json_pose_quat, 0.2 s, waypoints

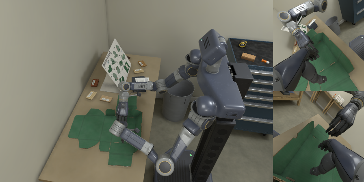R 501 -11 73, 0 -1 -100, -4 100 -1, 81, tips 15 -1 125, 21 95 126, 4 95 125, -13 96 122, -28 96 106. L 485 148 121, 0 0 -100, 0 100 0, 73, tips 15 -3 125, 21 -91 125, 4 -91 126, -12 -92 122, -27 -92 108. Base. Camera 349 957 1241, 6 -73 -68, -99 -10 2
{"right": {"position": [0.501, -0.011, 0.073], "rotation": [0.000, 0.018, -1.000, 0.005], "gripper": 0.081, "thumb": [0.015, -0.001, 0.125], "index": [0.021, 0.095, 0.126], "middle": [0.004, 0.095, 0.125], "ring": [-0.013, 0.096, 0.122], "little": [-0.028, 0.096, 0.106]}, "left": {"position": [0.485, 0.148, 0.121], "rotation": [0.001, 0.002, -1.000, 0.001], "gripper": 0.073, "thumb": [0.015, -0.003, 0.125], "index": [0.021, -0.091, 0.125], "middle": [0.004, -0.091, 0.126], "ring": [-0.012, -0.092, 0.122], "little": [-0.027, -0.092, 0.108]}, "base": [0.000, 0.000, 0.000]}

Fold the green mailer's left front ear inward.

{"right": {"position": [0.500, -0.006, 0.032], "rotation": [-0.001, 0.017, -1.000, 0.003], "thumb": [0.015, -0.002, 0.125], "index": [0.021, 0.095, 0.125]}, "left": {"position": [0.485, 0.148, 0.120], "rotation": [0.001, 0.002, -1.000, 0.000], "thumb": [0.015, -0.004, 0.125], "index": [0.021, -0.090, 0.125], "middle": [0.004, -0.090, 0.125], "ring": [-0.012, -0.091, 0.122], "little": [-0.028, -0.093, 0.107]}}
